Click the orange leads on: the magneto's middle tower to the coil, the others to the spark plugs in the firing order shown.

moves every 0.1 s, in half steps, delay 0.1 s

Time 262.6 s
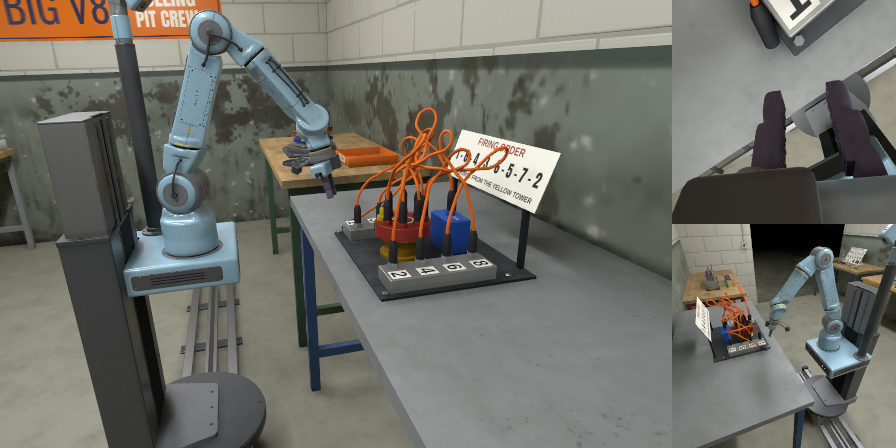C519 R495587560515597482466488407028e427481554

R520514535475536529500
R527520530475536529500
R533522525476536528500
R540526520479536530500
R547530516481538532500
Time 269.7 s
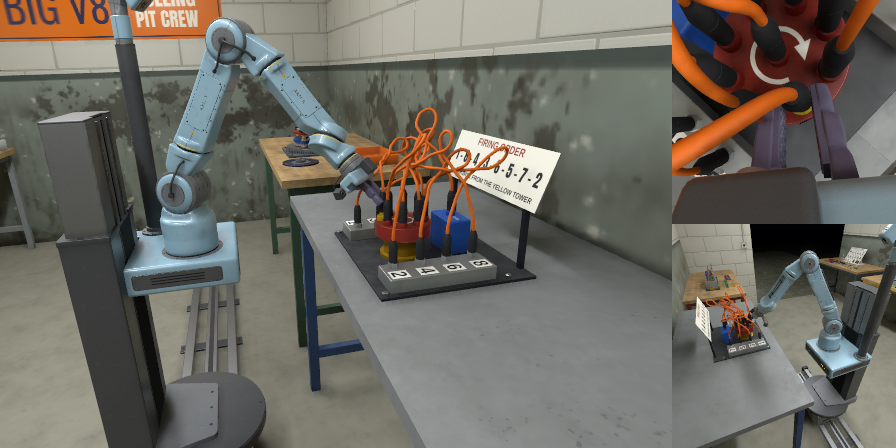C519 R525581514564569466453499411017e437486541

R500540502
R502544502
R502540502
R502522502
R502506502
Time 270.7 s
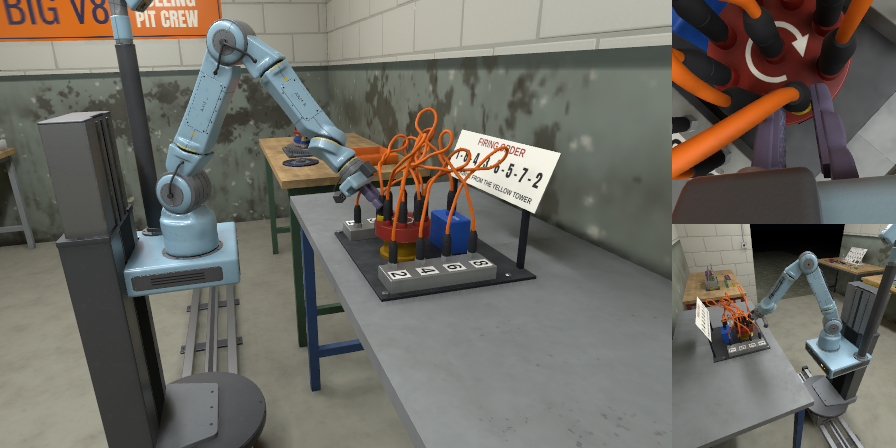C519 R525582514564569466453500412017e437486541

R500500500500500500500
hold
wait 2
R500500500500500500510
R502498502500500500507
R502496502
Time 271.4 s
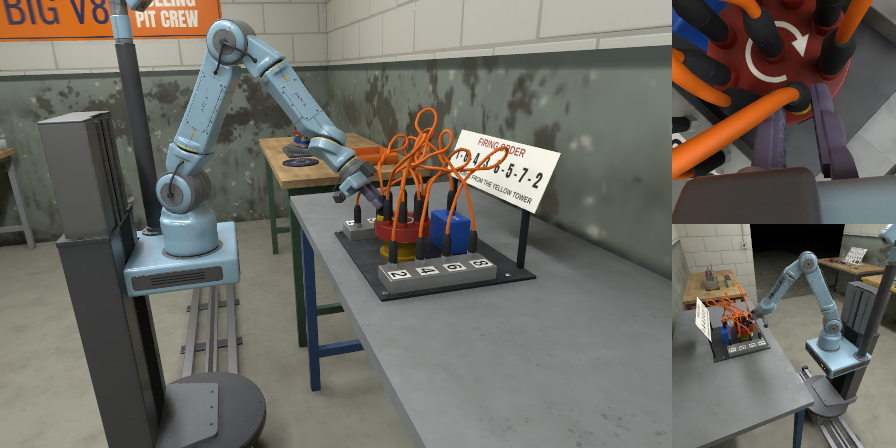C519 R525582514564569466453500412021e437486541

hold
hold
R503502504
R497496509
R482480513
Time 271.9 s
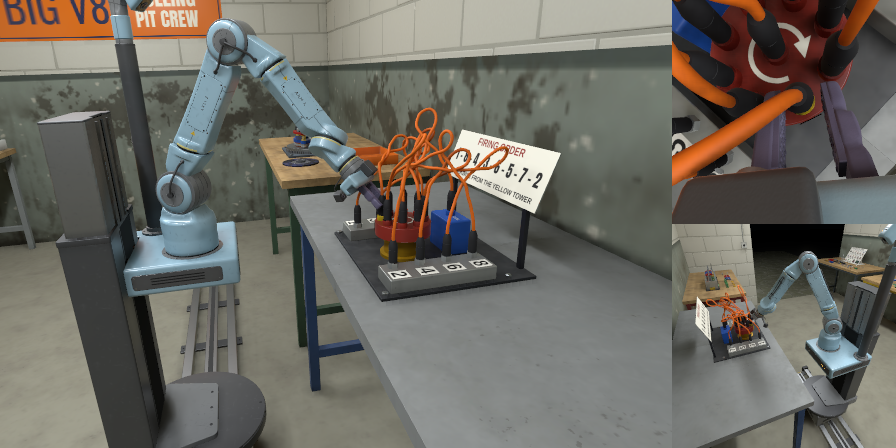C519 R525581515564569466453500412025e437486542

R462462515500500500525
R442452514
R428450506
R422454493
R425464487
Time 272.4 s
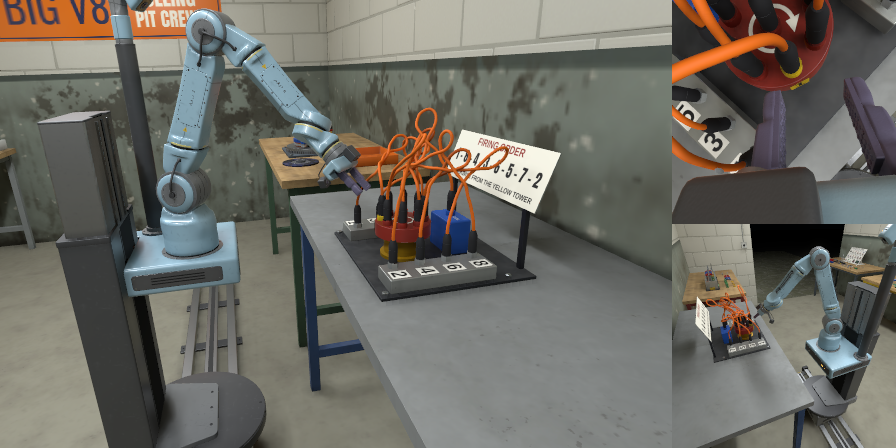C519 R511570518564569466453500412050e417478547

R439474486
R460482491
hold
R496498499
hold
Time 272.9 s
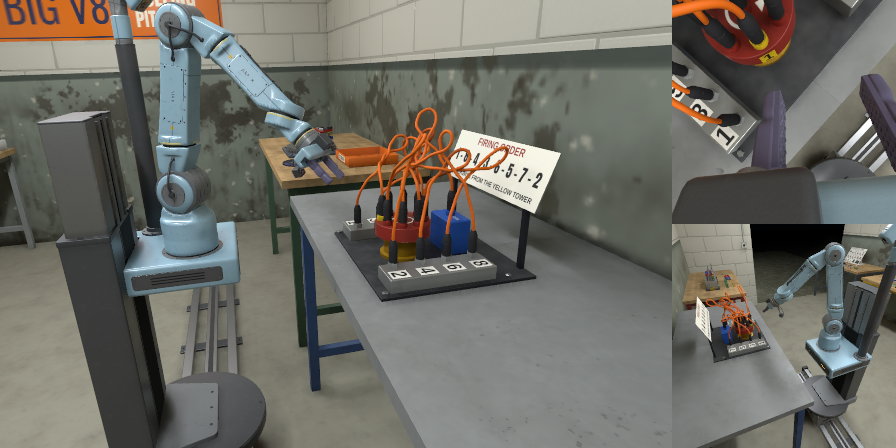C519 R499564515564569466453500412050e406476549

hold
hold
hold
hold
hold
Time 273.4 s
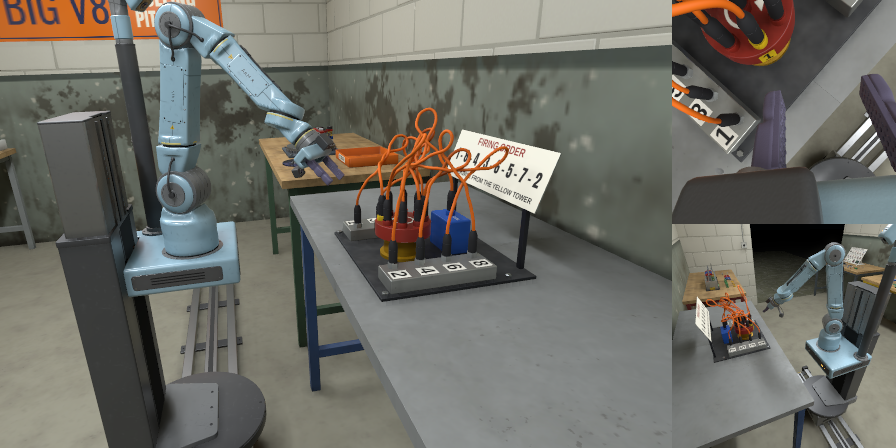C519 R499564515564569466453500412050e406476549

hold
hold
hold
hold
hold
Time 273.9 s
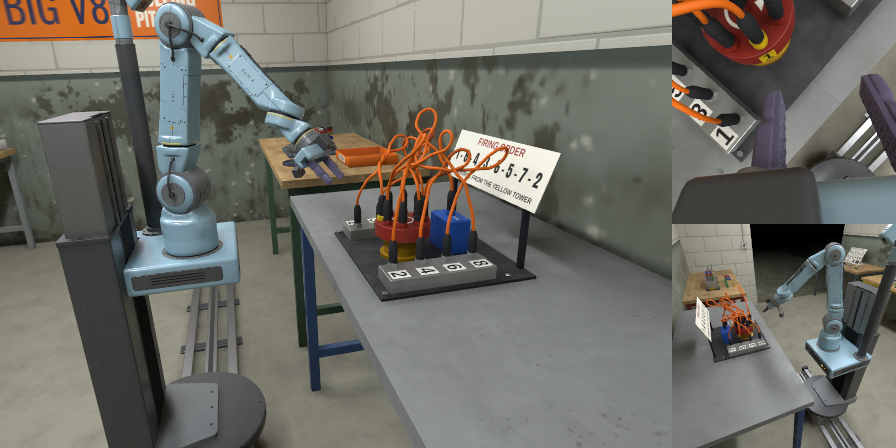C519 R499564515564569466453500412050e406476549

done
